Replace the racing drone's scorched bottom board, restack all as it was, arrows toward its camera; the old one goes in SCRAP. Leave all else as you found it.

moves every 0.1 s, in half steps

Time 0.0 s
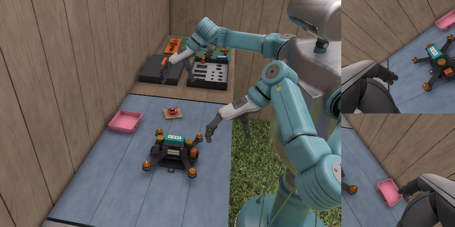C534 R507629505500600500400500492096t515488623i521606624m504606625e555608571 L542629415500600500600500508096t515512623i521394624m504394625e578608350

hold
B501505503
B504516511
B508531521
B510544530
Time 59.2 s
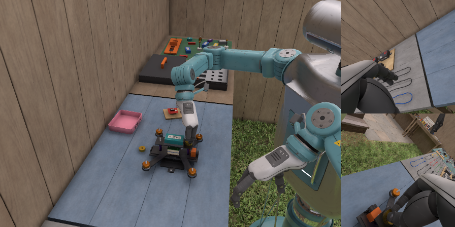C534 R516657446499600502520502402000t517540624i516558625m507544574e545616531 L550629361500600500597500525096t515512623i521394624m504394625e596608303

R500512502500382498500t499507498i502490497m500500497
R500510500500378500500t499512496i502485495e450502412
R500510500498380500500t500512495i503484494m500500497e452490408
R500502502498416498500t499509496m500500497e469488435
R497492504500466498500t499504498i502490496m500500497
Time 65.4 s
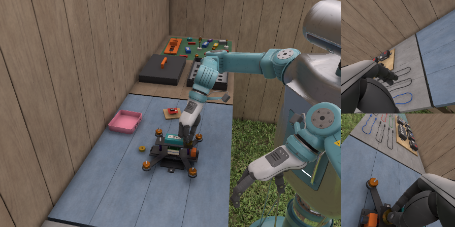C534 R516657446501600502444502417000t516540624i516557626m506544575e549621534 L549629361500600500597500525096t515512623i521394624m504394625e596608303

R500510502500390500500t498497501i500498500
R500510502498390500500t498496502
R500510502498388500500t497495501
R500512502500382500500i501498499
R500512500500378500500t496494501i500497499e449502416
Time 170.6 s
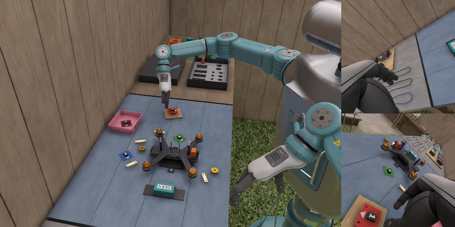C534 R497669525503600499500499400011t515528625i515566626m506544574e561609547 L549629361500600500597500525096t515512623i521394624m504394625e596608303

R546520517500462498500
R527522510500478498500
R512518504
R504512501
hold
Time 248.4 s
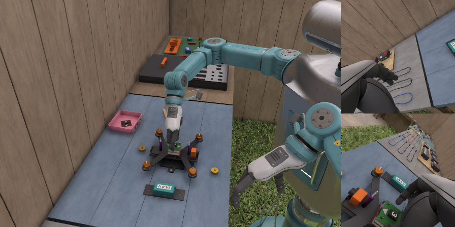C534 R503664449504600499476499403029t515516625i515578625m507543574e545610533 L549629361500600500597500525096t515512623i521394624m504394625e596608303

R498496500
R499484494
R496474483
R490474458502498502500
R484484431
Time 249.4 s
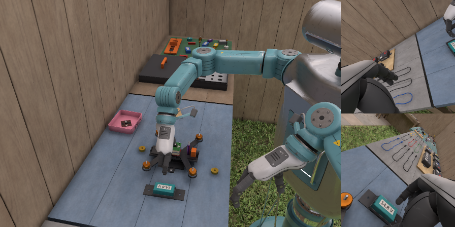C534 R496663420501600500480500402029t515516625i515578625m507543574e532610507 L549629361500600500597500525096t515512623i521394624m504394625e596608303

R485552433500498502500e485526433
R490546460
R494534483
R499522496500500502500
R500510498
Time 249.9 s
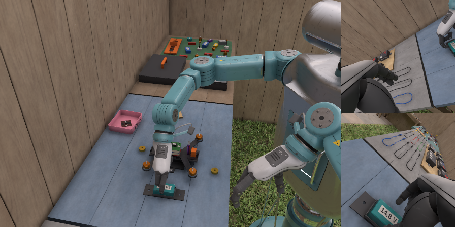C534 R494674410500600500481500402029t515516625i515578625m507543574e530615497 L549629361500600500597500525096t515512623i521394624m504394625e596608303

hold
hold
R500502500
R500512500
R502520500
R502524500498498500500
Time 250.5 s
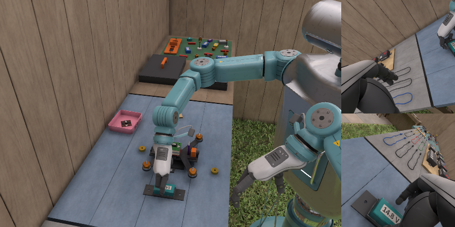C534 R494676410500600500481500402029t515516625i515578625m507543574e530617496 L549629361500600500597500525096t515512623i521394624m504394625e596608303

R500522500
R500514500500500500500
hold
hold
hold
Rt500504500i500497500
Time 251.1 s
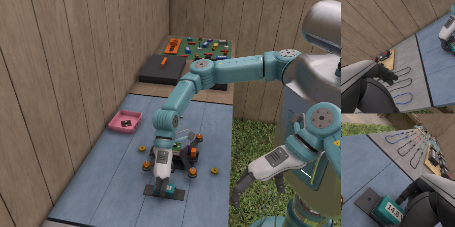C534 R494679410500600500482500402029t515516625i515578625m507543574e530619496 L549629361500600500597500525096t515512623i521394624m504394625e596608303

Rt500506500i500495500
Rt500506500
Rt500505500i500495500
Rt500505500i500495500
Rt500500499i500495500
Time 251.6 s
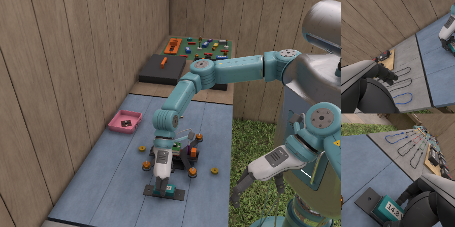C534 R494679410500600500482500402019t515523625i515571625m507543574e530619496 L549629361500600500597500525096t515512623i521394624m504394625e596608303

Rt500499500i500498500
Rt501506499i501495499
Rt501514497i501490497m500500497
Rt501518496i502485496
R500496500t501516496m500500497
R500484500i502485496m500500497
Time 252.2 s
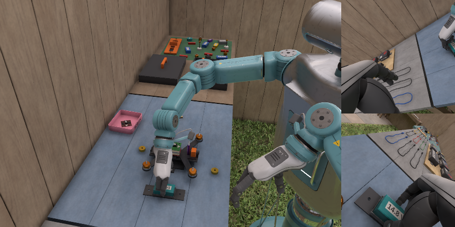C534 R494679410500600500482500402016t515525624i515569625m507543571e530619496 L549629361500600500597500525096t515512623i521394624m504394625e596608303

R500466500m500500497
R501446504m500500497
R504432513e499462520
R509424536m500500497e504456543
R514426561e513460564
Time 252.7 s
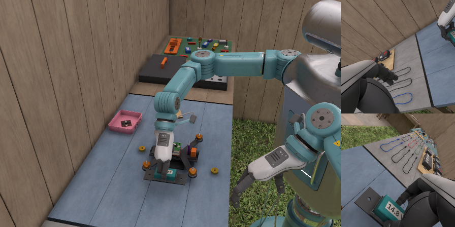C534 R496663415499600500482500402016t515525624i515569625m507543566e530611501 L549629361500600500597500525096t515512623i521394624m504394625e596608303

R519436579500502500500e521468578
R522444588m500501497e530474585
R523454594e537482584
R523462596e541486579
R522478590500502498500e544492573
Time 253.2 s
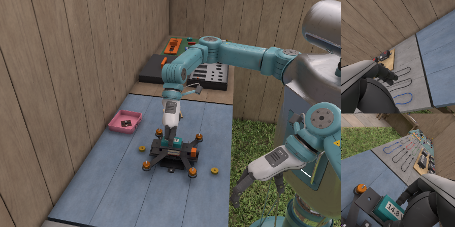C534 R501651439499600500480499402017t515525624i515569625m507544563e538605523 L549629361500600500597500525096t515512623i521394624m504394625e596608303

R519492577
R511508552
R504518527
R503516510
hold
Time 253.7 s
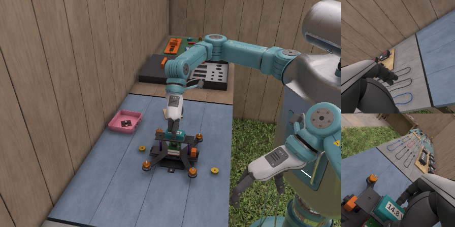C534 R503653449500600500480500402017t515525624i515569625m507544563e545606533 L549629361500600500597500525096t515512623i521394624m504394625e596608303

hold
hold
R498500500
R498502500
R498504500
R500506500
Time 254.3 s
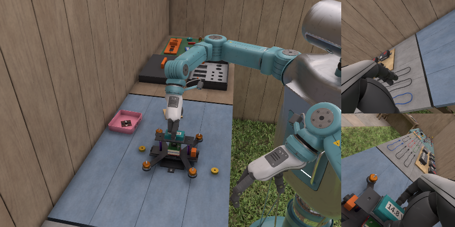C534 R503654449500600500480500402017t515525624i515569625m507544563e545606533 L549629361500600500597500525096t515512623i521394624m504394625e596608303

R500510500
R500510500
R500510500
R500510500
R500510500
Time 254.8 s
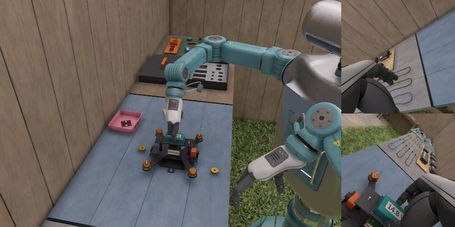C534 R503657449500600500480500402017t515525624i515569625m507544563e545607533 L549629361500600500597500525096t515512623i521394624m504394625e596608303

R500510500
R500510500
R500510500
R500506500
R500498500
hold
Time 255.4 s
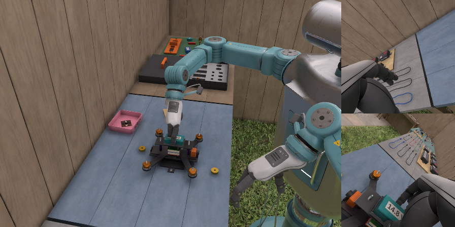C534 R503658449500600500480500402017t515525624i515569625m507544563e545608533 L549629361500600500597500525096t515512623i521394624m504394625e596608303

R500500500
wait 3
Rt501514497i502487497m500501500
Rt501506499i501494499
Rt500499500i500501500m500499500
Rt500499500m500499500
Rt500498500i500501500
Rt500498500i500502500
Rt500496500i500504500
Rt500494500i500507500m500499505
Ri500505500m500500506
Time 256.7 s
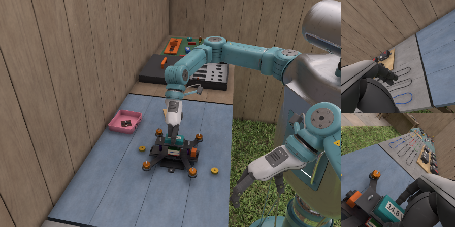C534 R503658449500600500480500402025t515520624i515575625m507544564e545608533 L549629361500600500597500525096t515512623i521394624m504394625e596608303

Rm500500506
Rt500498500m499500506
R500490500m499500505
R500476500
R502468498m500500502
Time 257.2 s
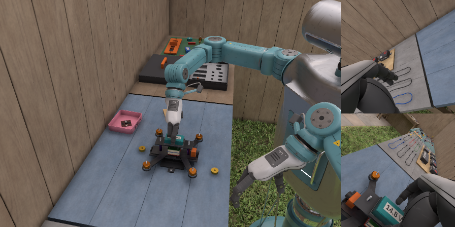C534 R503656449500600500480500402029t515516624i515578625m506544573e545607533 L549629361500600500597500525096t515512623i521394624m504394625e596608303

R505466497
R521474491500496500500
R541488482500490500500
R565508471500486500500
R580526463500482500500
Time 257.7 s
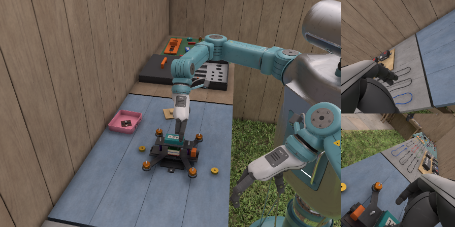C534 R511652445500600500486500401029t515516624i515578625m506543574e545606533 L549629361500600500597500525096t515512623i521394624m504394625e596608303

R587540460500480500500
R587550460500482500500e492512489
R582558461500484498500
R576566464500484498500
R561568472500486500500
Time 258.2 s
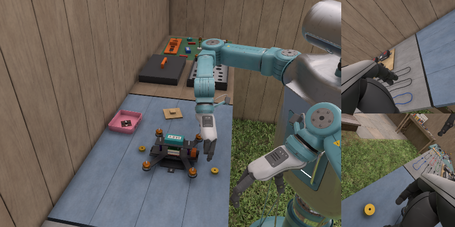C534 R533666435500600500502500400029t515516624i515578625m506543574e543611530 L549629361500600500597500525096t515512623i521394624m504394625e596608303

R541564482500490500500
R521552491
R507536497
R502518500
R500506500
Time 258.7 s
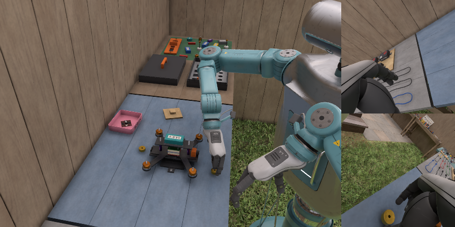C534 R539677433500600500506500400029t515516624i515578625m506543574e542617527 L549629361500600500597500525096t515512623i521394624m504394625e596608303

hold
hold
R498504500t500501500i500499500
R498510500t500505500i500496500
R498512500
R500512500t500505500i500496500
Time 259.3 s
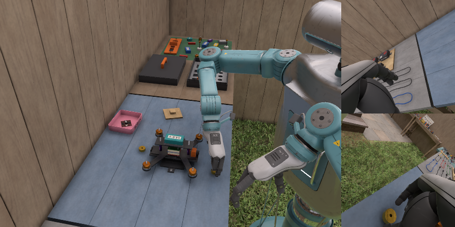C534 R539679433500600500506500400025t515519624i515575625m506543574e542618527 L549629361500600500597500525096t515512623i521394624m504394625e596608303

R500514502t500502500
R500512502t501510498i501490498m500500498
R500508500t500501500i500499500m500500501
Rt501510498i501491498m500500499
R500500500t499497501i499503501m500500501
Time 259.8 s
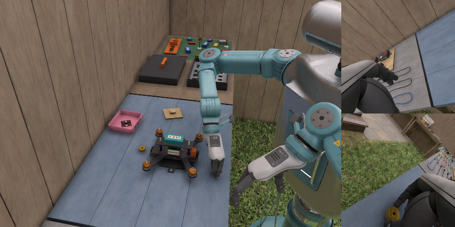C534 R539682433500600500506500400015t516525624i516569624m506543574e542619527 L549629361500600500597500525096t515512623i521394624m504394625e596608303

hold
Rt499494501
Rt500504500i500497500
Ri500496500
Ri500496500
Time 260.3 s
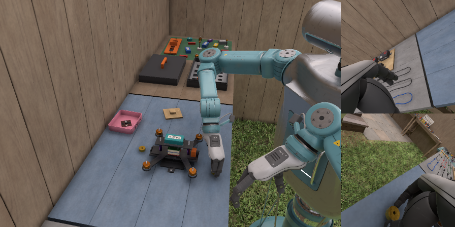C534 R539681433500600500506500400014t515527624i515569625m506543574e542619527 L549629361500600500597500525096t515512623i521394624m504394625e596608303

Rt500504500i500496500
Rt500504500i500496500
Rt500499500i500499500
Rt500503499i500496499
Rt501507498i501493498m500500497
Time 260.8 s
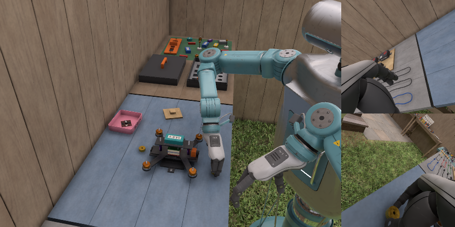C534 R539681433500600500506500400011t515528624i515566625m506543574e542619527 L549629361500600500597500525096t515512623i521394624m504394625e596608303

Rt501510497i501491497
Rm500500497
R500492500498498500500t501510498i501491498m500500497
R498476502m500500497
R487454508500498500500m500500497
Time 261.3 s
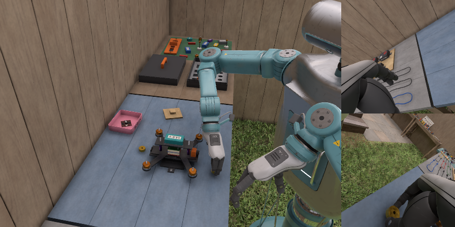C534 R539679433500600499507499400009t516530624i515566625m506543569e542618527 L549629361500600500597500525096t515512623i521394624m504394625e596608303

R471432518500494500500m500500497
R454420526500490500500e504454515
R443416534500486500500m500500497
R436418537500484500500
R436424539500484500500
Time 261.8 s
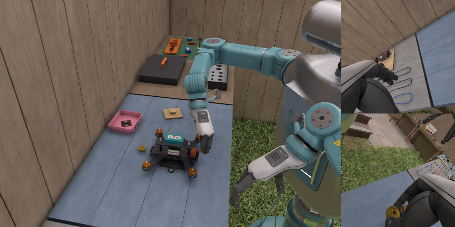C534 R526659440500600499517499401009t516530624i515566625m506543565e544609531 L549629361500600500597500525096t515512623i521394624m504394625e596608303

R441444534500486500500m500501498
R454470528502488500500
R469498518502492500500
R485520508
R496526501
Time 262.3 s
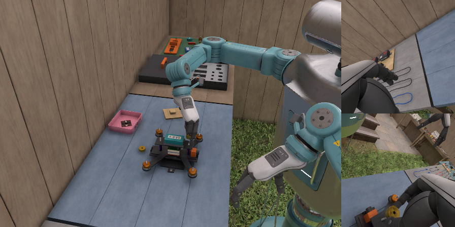C534 R516653446500600500525500403009t516530624i515566625m506544563e543607530 L549629361500600500597500525096t515512623i521394624m504394625e596608303

R500516500
hold
hold
hold
R500500502
hold
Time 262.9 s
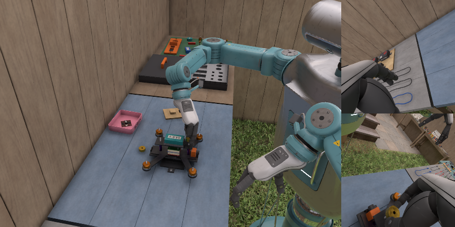C534 R516655447500600500525500403009t516530624i515566625m506544563e543608530 L549629361500600500597500525096t515512623i521394624m504394625e596608303

R500504502
R500508502
R500510502
R500510500
R500508500
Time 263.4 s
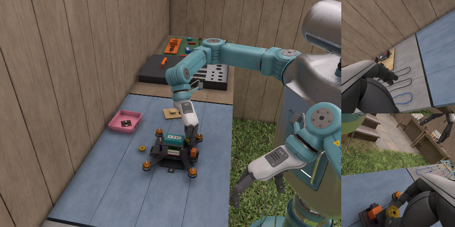C534 R516657447500600500525500403009t516530624i515566625m506544563e543609530 L549629361500600500597500525096t515512623i521394624m504394625e596608303

R498508500
R498510500
R500510500
R500508500
hold
hold
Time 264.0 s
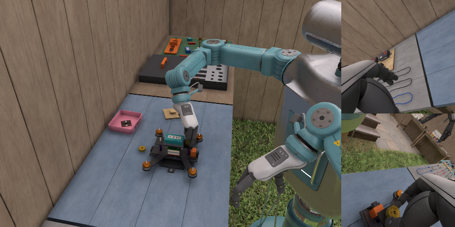C534 R516659447500600500525500403009t516530624i515566625m506544563e543610530 L549629361500600500597500525096t515512623i521394624m504394625e596608303

R500500500
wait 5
R500502500500532500500t500511497i502488497m500501500
R500502500500566500500t500514496i502486496
R502500502500582500500
R502502502500584500500t502515495i502485495
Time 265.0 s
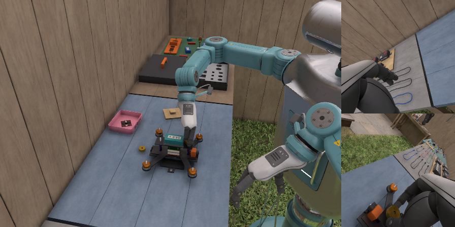C534 R516659447499600501487500401009t514531624i516565625m506545563e547608536 L549629361500600500597500525096t515512623i521394624m504394625e596608303

R500502500500584500500
R500500500498578500500
R500500500498550500500
hold
hold
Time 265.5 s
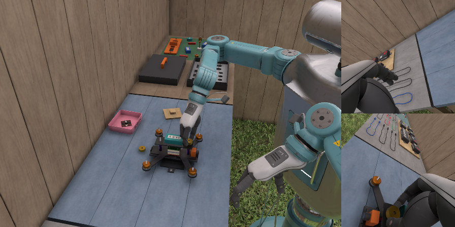C534 R516659447500600500439500420009t514531624i516565625m506545563e549608537 L549629361500600500597500525096t515512623i521394624m504394625e596608303

Rt504515496
hold
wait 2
R502502500
hold
hold
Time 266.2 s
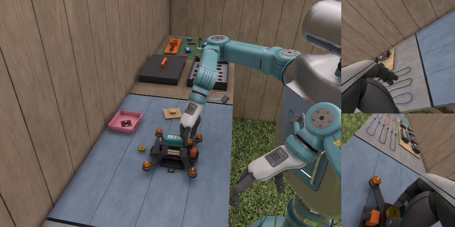C534 R516659447500600500440500420009t514531624i516565625m506545563e549608537 L549629361500600500597500525096t515512623i521394624m504394625e596608303

Rt503511497i501489497
Rt501504499i500496499
Rt500499500i500501500
Rt500499500
Rt500498500i500501500
Rt500498500i500502500
Rt500498500
hold
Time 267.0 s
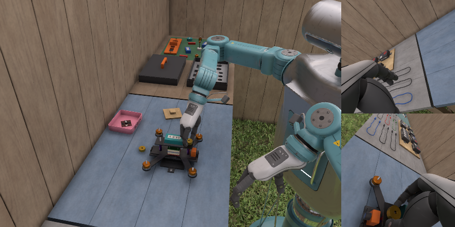C534 R516659447500600500440500420014t514527624i516569625m506545563e549608537 L549629361500600500597500525096t515512623i521394624m504394625e596608303

Rt500497500m500499503
R500494500t501497500i500499500m500499506
R500486500m500498508
R500472500i499500500m500499507
R498464500m500500505e500480502
R500474500m500500502
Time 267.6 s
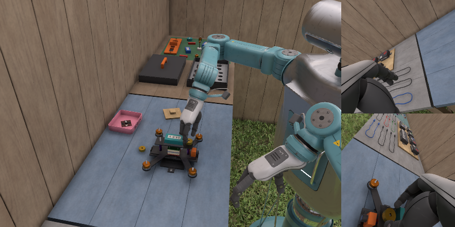C534 R516654447500600500440500420016t515525624i515569625m506543572e549606537 L549629361500600500597500525096t515512623i521394624m504394625e596608303

R500490500m500500502
hold
hold
hold
hold
R500500498500462500500t500504500i500496500
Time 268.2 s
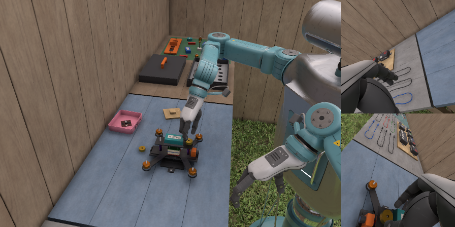C534 R516653447500600500442500418016t515525624i515569625m506543574e549605537 L549629361500600500597500525096t515512623i521394624m504394625e596608303

R500500498502424498500
R498500500500408498500i500495500
R498500498500402500500t500503500i500495500
R500500498500398500500t500503500i500495500e462528452
R500498498500390500500t500503500i501495500
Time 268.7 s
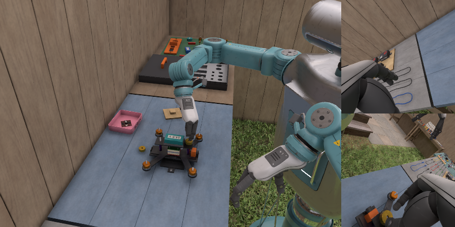C534 R516653447500600501525501403007t515530624i515562625m506543574e544608531 L549629361500600500597500525096t515512623i521394624m504394625e596608303

R500500498500382500500t500503500i501495500
R500500498500378500500t500503500i501495500e445500405
R502500498502386500500t500503500i500496500e453486406
R500506500502426502500t500503500
R500514500t500503500
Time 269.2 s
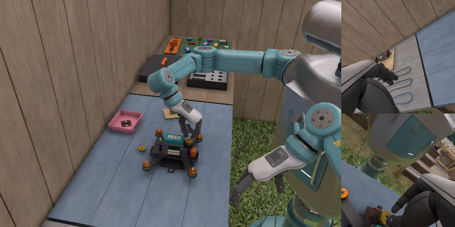C534 R516654446499600500590501457000t515534624i516556626m506543574e533609511 L549629361500600500597500525096t515512623i521394624m504394625e596608303

R500514502t500504500
Rt500502499i501496499
R500502500t500501500i500499500
Rt500502499i500497499
Rt500508498i501493497m500500498
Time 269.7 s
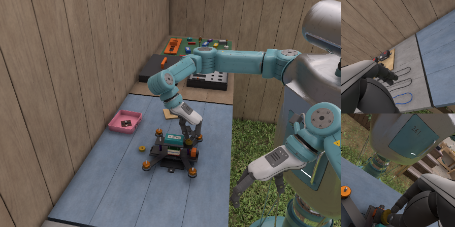C534 R516655447499600501590501457000t515538623i516554625m506543574e533610511 L549629361500600500597500525096t515512623i521394624m504394625e596608303

R500508500500498500500t500500501i500502501m500501500
R500516500500506500500t500500501i500499500
R500514500500548500500t500499500m500500499
R498512502502594502500t500499501i499504501m500500501e535500578
R498512502500618500500i499505501e548496592
